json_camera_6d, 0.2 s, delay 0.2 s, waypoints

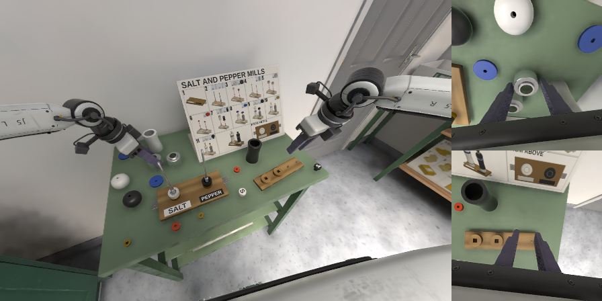R 249 -9 536, -12 46 88, 91 -30 28, 34. L -276 32 580, 24 47 85, -71 -51 49, 60. Base. Camera 469, 0 -69 -72
{"right": {"position": [0.249, -0.009, 0.536], "rotation": [-0.393, -0.833, 0.389, 0.912, -0.300, 0.278], "gripper": 0.034}, "left": {"position": [-0.276, 0.032, 0.580], "rotation": [-0.657, 0.723, -0.212, -0.713, -0.506, 0.485], "gripper": 0.060}, "base": [0.000, 0.000, 0.000]}

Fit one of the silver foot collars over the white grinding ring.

{"right": {"position": [0.250, -0.009, 0.537], "rotation": [-0.396, -0.830, 0.391, 0.910, -0.298, 0.289], "gripper": 0.034}, "left": {"position": [-0.276, 0.025, 0.573], "rotation": [-0.662, 0.720, -0.209, -0.708, -0.510, 0.489], "gripper": 0.043}, "base": [0.000, 0.000, 0.000]}
